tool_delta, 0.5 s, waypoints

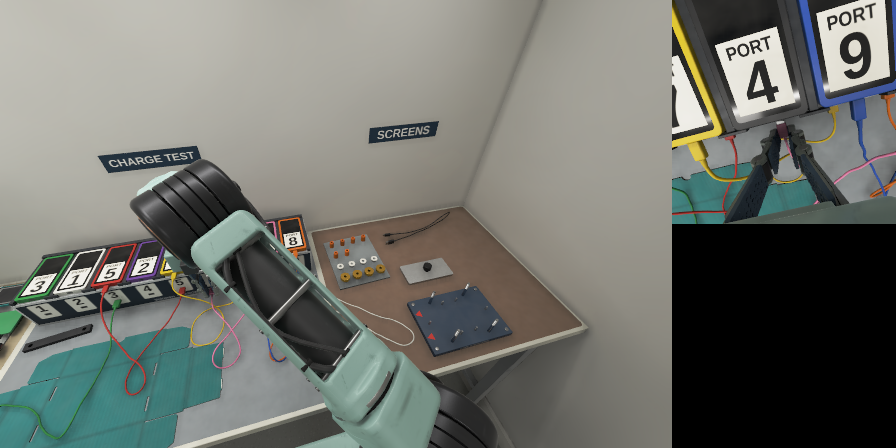R -357 638 455, 1 100 0, 97 -1 25, 15. Base. Camera 699, 0 65 76, 100 0 0

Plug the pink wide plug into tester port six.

R509500499500500500486
